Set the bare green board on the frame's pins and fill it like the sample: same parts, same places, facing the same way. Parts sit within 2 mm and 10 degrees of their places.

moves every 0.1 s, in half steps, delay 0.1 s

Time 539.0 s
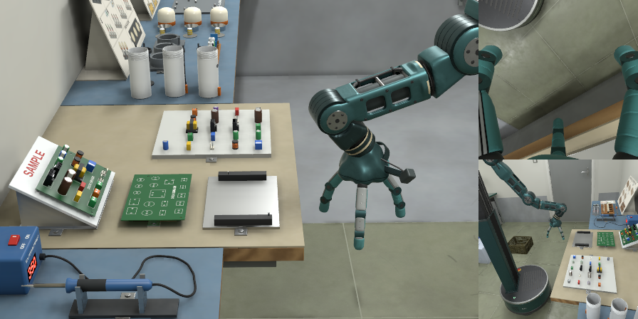C525 R549688581500600500406500467148t500416653i573542653m427542653e592605587

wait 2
R498500500500500502500
R496498498498500506500
R494496498499500510500
R492494498499500512500
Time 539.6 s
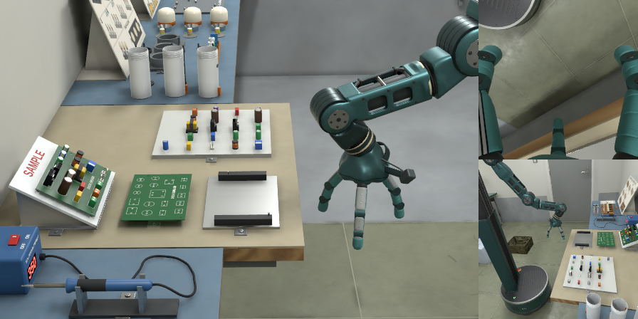C525 R548688581496600499406496467148t500416653i573542653m427542653e594606587

R490492499497500516500
R490488499497500520500
R490484499497500522500
R492476496495500526500
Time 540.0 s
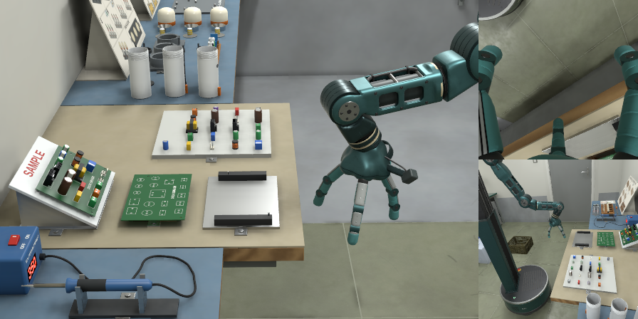C525 R545685580482598497407482467148t500416653i573542653m427542653e602610589

R494470498495500528500
R496464500495500528500
R500456500495500528500
R504450500495500528500
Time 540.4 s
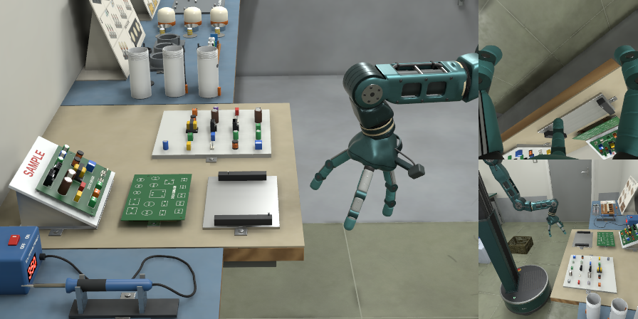C525 R544677580462592494413462468148t500416653i573542653m427542653e615615591

R506446500495500528500
R510442501495500526500
R512442503495500526500
R514444503495500524500
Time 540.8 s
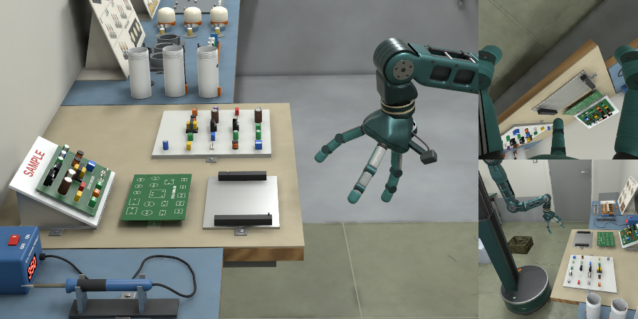C525 R545665580444583491422445470148t500416653i573542653m427542653e627617594

R514448503497500520500
R514452503497500518500
R512460501497500514500
R510470501499500510500
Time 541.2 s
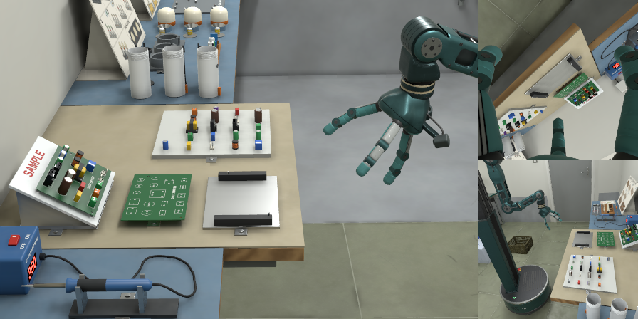C525 R548654581434574489431434471148t500416653i573542653m427542653e636617596

R506480502498500506500
hold
R500498500500500502500
hold
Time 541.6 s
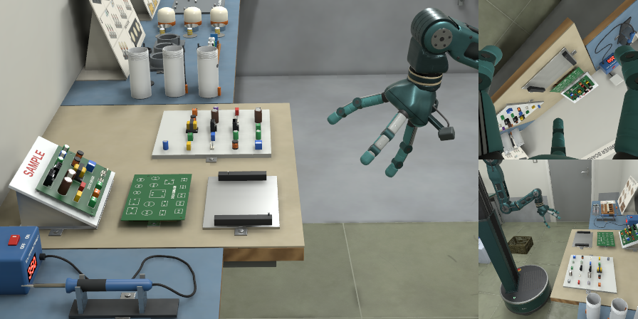C525 R549651581432572489433432472148t500416653i573542653m427542653e638617596

hold
hold
B500500497
B500500490
B500500482
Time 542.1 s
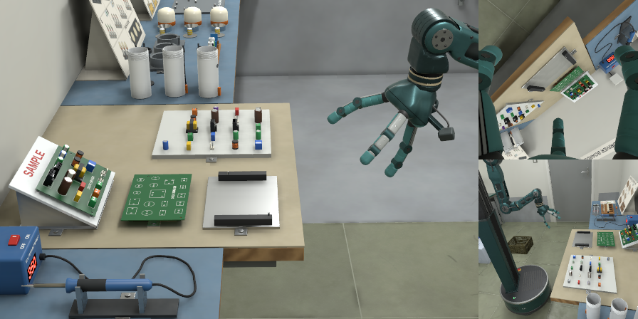C525 R548651582431572490433431472148t500416653i573542653m427542653e638617596

B500500476
R500500502 B500500469
B500500463
B500500456
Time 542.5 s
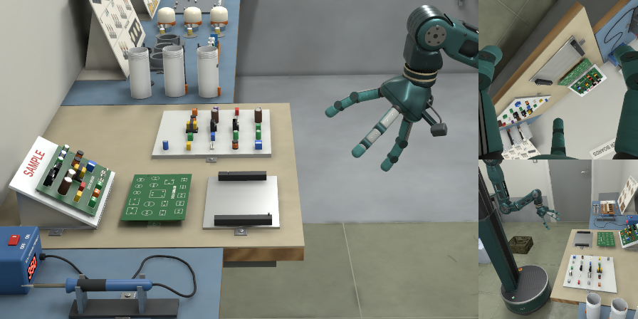C525 R547651592431572496430431478148t500416653i573542653m427542653e637617598

B500500451
B500500445
B500500440
R500500502 B500500436
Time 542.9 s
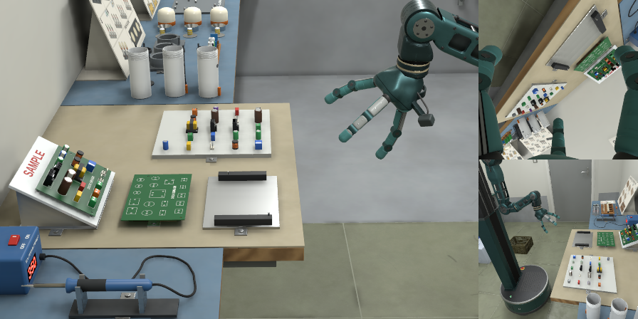C525 R547651609431572507428431490148t500416653i573542653m427542653e637617600

B500500431
B500500427
B500500423
B500500420
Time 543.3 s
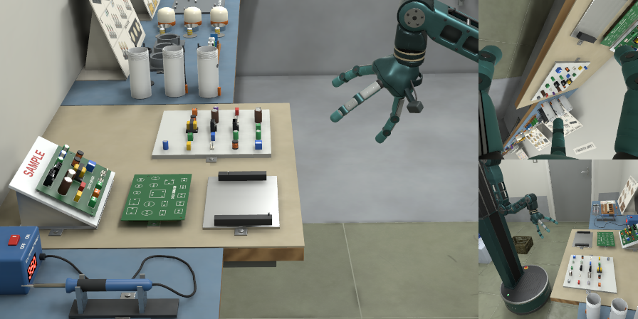C525 R551651632434572522427431505148t500416653i573542653m427542653e637617604

B500500418
B500500417
B500500415
B500500414
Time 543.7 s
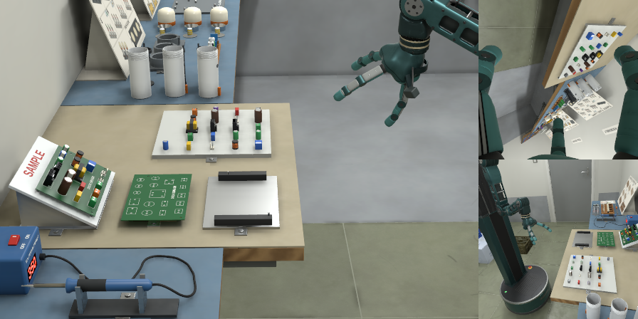C525 R561651657441572537431431523148t500416653i573542653m427542653e638617608

B500500414
B500500415
B500500416
B500500417
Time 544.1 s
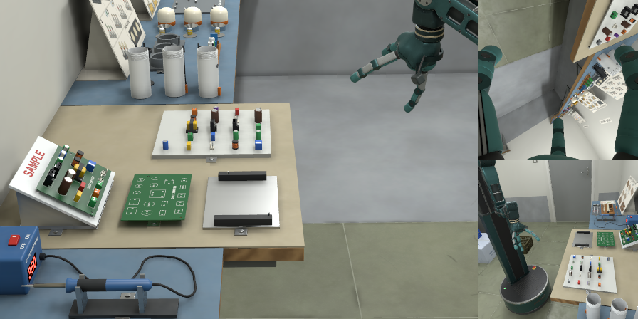C525 R578651678453572551439431540148t500416653i573542653m427542653e640617612

B500500420
B500500422
B500500426
B500500430
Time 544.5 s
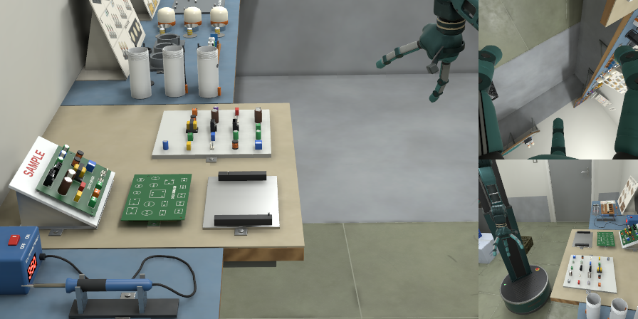C525 R598651694466572561450431553148t500416653i573542653m427542653e643617615

B500500435
B500500439
B500500444
B500500449
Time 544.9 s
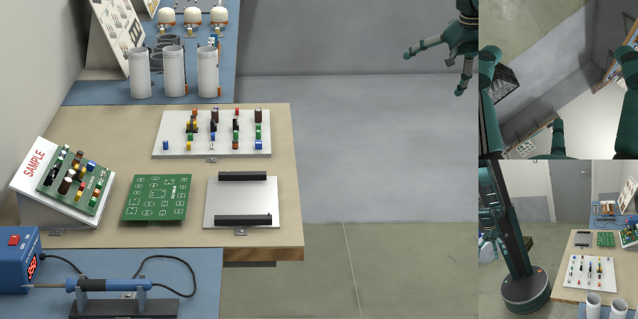C525 R616651702477572566461431561148t500416653i573542653m427542653e645617617

B500500456
B500500462
R498500500 B500500468
B500500475
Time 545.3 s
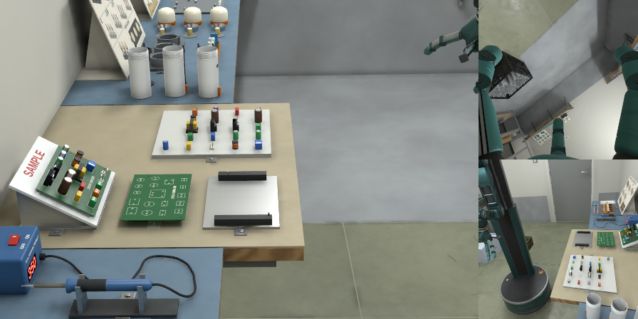C525 R628651706485572568468431566148t500416653i573542653m427542653e647617618

B500500482
R498500500 B500500489
hold
B503500504
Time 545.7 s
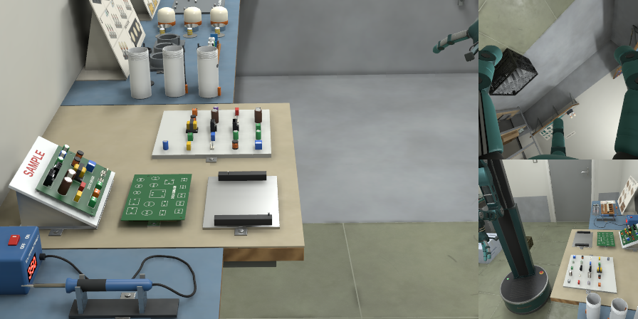C525 R632651707488572569471431567148t500416653i573542653m427542653e648617618

B507500513
R500500500 B513500524
B519501533
R496502502 B524501542
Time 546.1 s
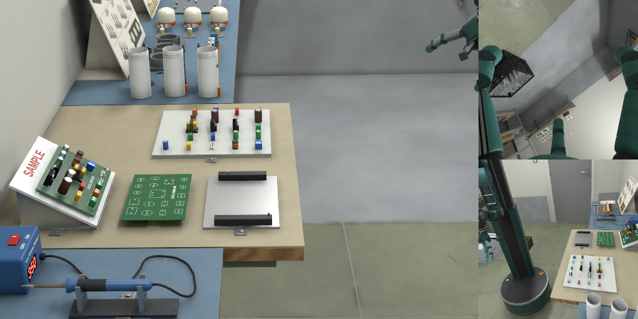C525 R624651710484572568467431565148t500416653i573542653m427542653e645617622

B528501549
B532502557
B536502564
R498500500500498500500 B539503568
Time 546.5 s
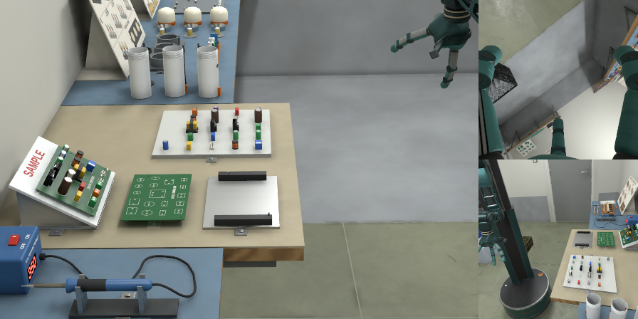C525 R600651716473572564457431558148t500416653i573542653m427542653e636617633

B542503573
B545503577
B546503578
B547504582
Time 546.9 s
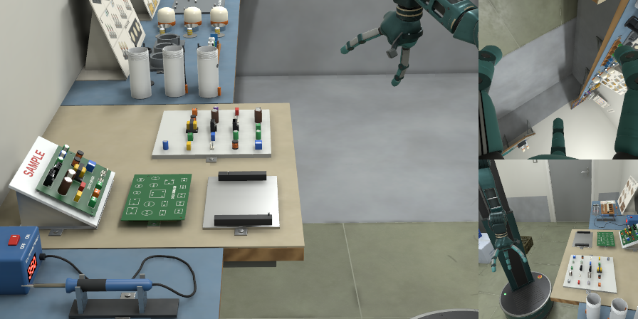C525 R567651718458572556444431547148t500416653i573542653m427542653e621617645

B547504583
B547504581
B545504577
B544503575
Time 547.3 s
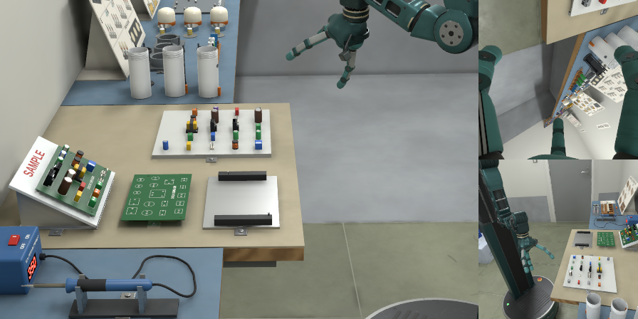C525 R532651711446572544434432531148t500416653i573542653m427542653e603617653

B542503571
B538503567
B535503562
B531502553
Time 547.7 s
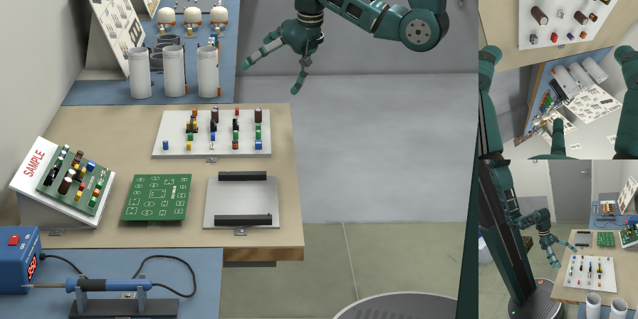C525 R505651699438572532429432517148t500416653i573542653m427542653e586617657

B527502545
B522502538
B517501530
R502498502 B512501520
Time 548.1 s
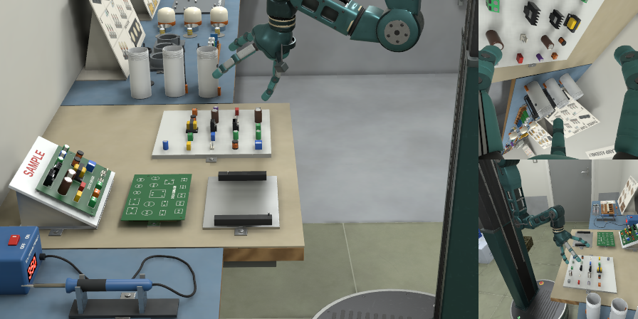C525 R490651689435572524428432509148t500416653i573542653m427542653e576617658

B507501512
R504498502500502500500
hold
R502500500
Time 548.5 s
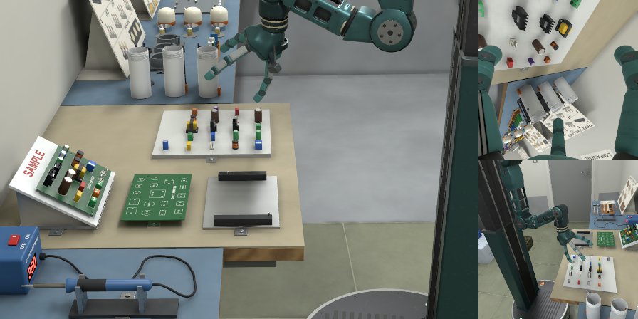C525 R488651688435572524427432508148t500416653i573542653m427542653e574617658

hold
hold
hold
hold
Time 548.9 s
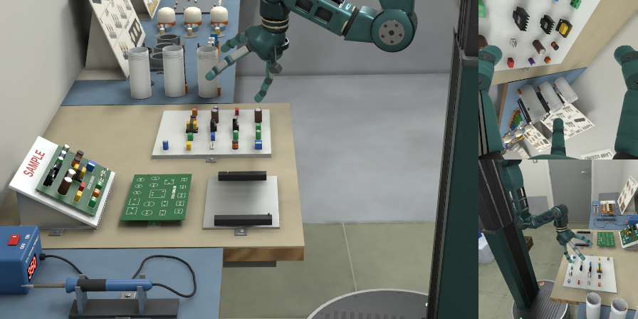C525 R488651688435572524427432508148t500416653i573542653m427542653e574617658

hold
B500500500
R500508500e500510500
R500526500e500526500
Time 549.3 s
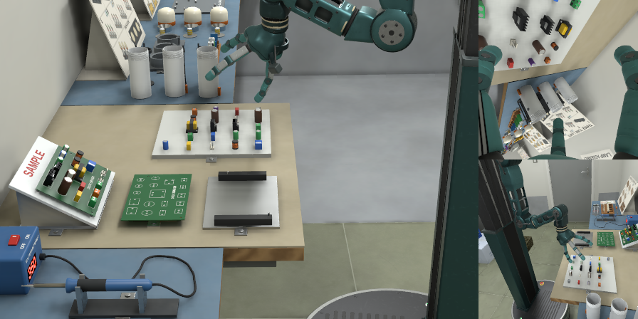C525 R488652688435572524428432508148t500416653i573542653m427542653e574618658

R500540500e500540500
R500546500e500544500
R500544500e500544500
R500532500e498536500
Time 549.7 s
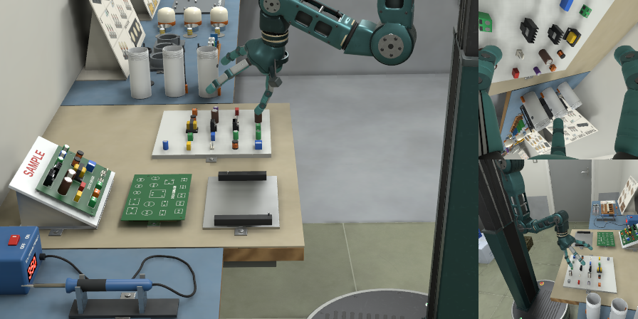C525 R488661688435572524427432508148t500416653i573542653m427542653e574627658

R500514500e498520500
hold
hold
R500502500
hold
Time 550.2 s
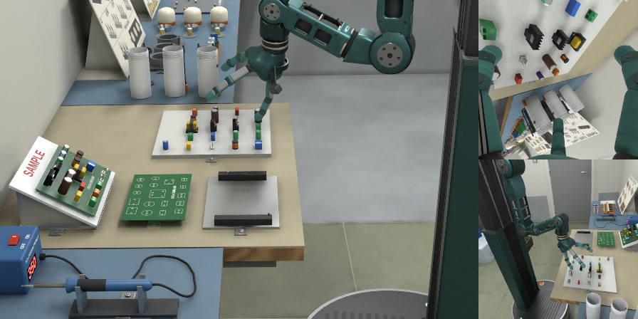C525 R488663688435572524428432508148t500416653i573542653m427542653e574629658

hold
Rt500496498i503502498m497502498
Rt500489493i510506494m490506494
Rt500480488i517510489m483510489
Rt500480486i518510487m482510487
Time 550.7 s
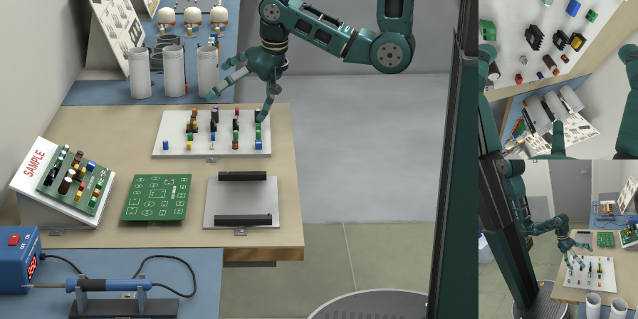C525 R488663688435572524427432508148t500404646i582547647m418547647e574629658

Rt500486489i513508490m487508490
hold
Rt500499498
hold
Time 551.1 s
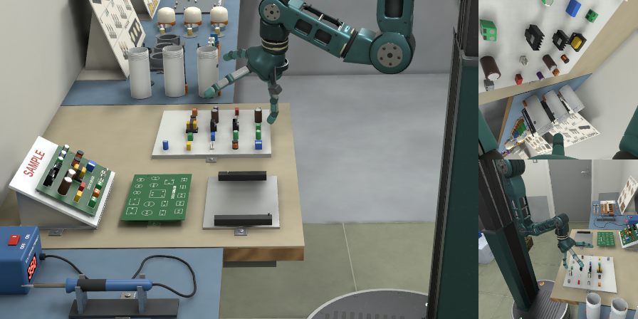C525 R488663688435572524427432508148t500391635i595555638m405555638e574629658

R500500498t500506505i498499501m502499501
R493496488494506504500t500507506i495497502m505497502
R485492475486512507500t500506505
R474488455475524511500t500505504i496498502m504498502
R463486438465536514500t500501501i498499502m502499502
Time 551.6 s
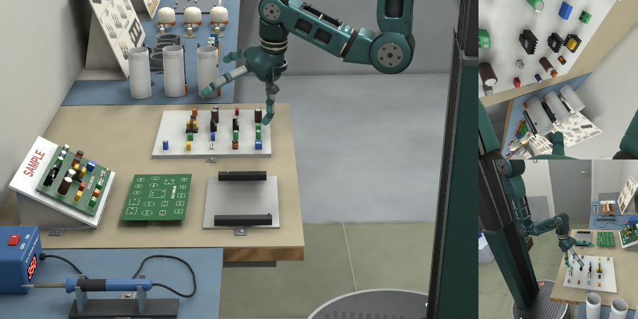C525 R486662684434571523431430517148t500398641i589551640m411552640e572629658

R454486418454550508500t500510505i487492508m513492508
R447488405448558499500t500501500i499500501m501500501
R444496397447562485500t500510505i487493507m513493507
R442502395450562473500t500496499i504502498m496502498
